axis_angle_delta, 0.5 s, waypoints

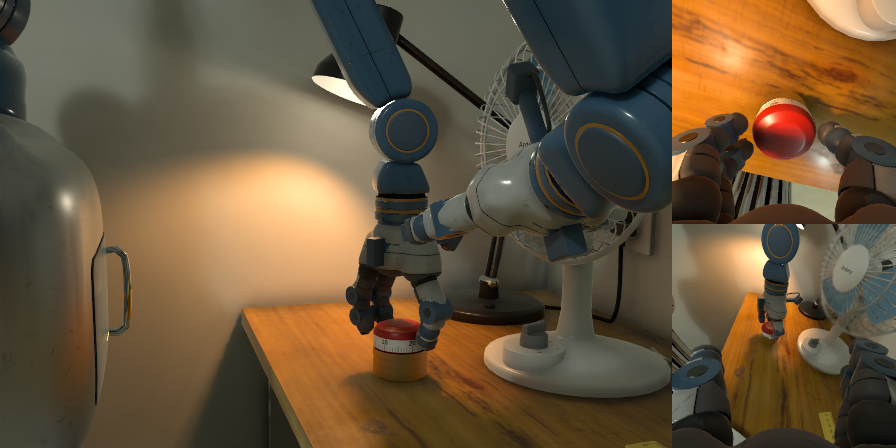R 504 -191 217, 11 94 -33, 99 -6 14, 115, tips 0 -72 116, 15 70 117, -15 70 117. L 499 48 64, 0 0 -100, 39 -92 0, 64, tips 0 44 116, 15 -42 117, -16 -43 117. Camera 225 -718 288, 25 96 -14, 97 -25 0

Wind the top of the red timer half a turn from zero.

right position: 0.0 0.0 0.0
left position: -0.1 0.0 -0.8; rotation: -0.34 -0.92 -0.20 0.2; gripper: 5.5; thumb: 0.0 -0.3 0.0; index: 0.0 0.5 0.0; middle: 0.0 0.8 0.0
